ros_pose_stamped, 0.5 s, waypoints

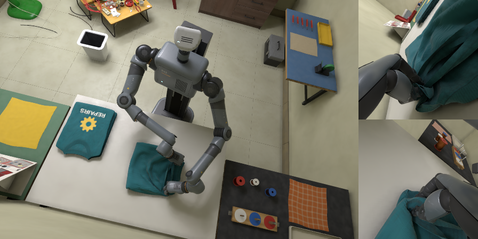R 472 215 24, 1 -7 -100, -10 99 -7, 1, tips 15 37 124, 24 54 125, 6 54 126, -13 48 121. L 663 255 28, 30 -11 -95, -27 94 -20, 0, tips 11 -39 123, 24 -49 124, 6 -55 128, -13 -48 121. Base. Camera 768 191 1324, -39 -5 -92, -42 90 13
right_pose: {position: {x: 0.4725, y: 0.2154, z: 0.0241}, orientation: {x: -0.052, y: 0.998, z: -0.034, w: 0.003}}
right_gripper: {position: 0.0008}
right_thumb: {thumb_x: 0.0154, thumb_y: 0.0367, thumb_z: 0.1241}
right_index: {index_x: 0.0241, index_y: 0.0544, index_z: 0.1254}
right_middle: {middle_x: 0.0056, middle_y: 0.0536, middle_z: 0.1263}
right_ring: {ring_x: -0.0126, ring_y: 0.0477, ring_z: 0.1211}
left_pose: {position: {x: 0.6634, y: 0.2546, z: 0.0280}, orientation: {x: -0.152, y: 0.975, z: -0.078, w: 0.144}}
left_gripper: {position: 0.0000}
left_thumb: {thumb_x: 0.0114, thumb_y: -0.0386, thumb_z: 0.1228}
left_index: {index_x: 0.0236, index_y: -0.0487, index_z: 0.1243}
left_middle: {middle_x: 0.0056, middle_y: -0.0546, middle_z: 0.1278}
left_ring: {ring_x: -0.0127, ring_y: -0.0482, ring_z: 0.1215}
base: {forward: 0.0000, left: 0.0000, turn_left: 0.000}

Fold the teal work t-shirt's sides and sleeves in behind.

right_pose: {position: {x: 0.4700, y: 0.2253, z: 0.0201}, orientation: {x: -0.052, y: 0.998, z: -0.035, w: 0.002}}
right_gripper: {position: 0.0000}
right_thumb: {thumb_x: 0.0234, thumb_y: 0.0802, thumb_z: 0.0992}
right_index: {index_x: 0.0223, index_y: 0.0295, index_z: 0.1124}
right_middle: {middle_x: 0.0056, middle_y: 0.0380, middle_z: 0.1178}
right_ring: {ring_x: -0.0131, ring_y: 0.0479, ring_z: 0.1210}
left_pose: {position: {x: 0.6619, y: 0.2671, z: 0.0220}, orientation: {x: -0.152, y: 0.975, z: -0.077, w: 0.140}}
left_thumb: {thumb_x: 0.0226, thumb_y: -0.0781, thumb_z: 0.1004}
left_index: {index_x: 0.0217, index_y: -0.0264, index_z: 0.1123}
left_middle: {middle_x: 0.0056, middle_y: -0.0348, middle_z: 0.1170}
left_ring: {ring_x: -0.0132, ring_y: -0.0485, ring_z: 0.1212}
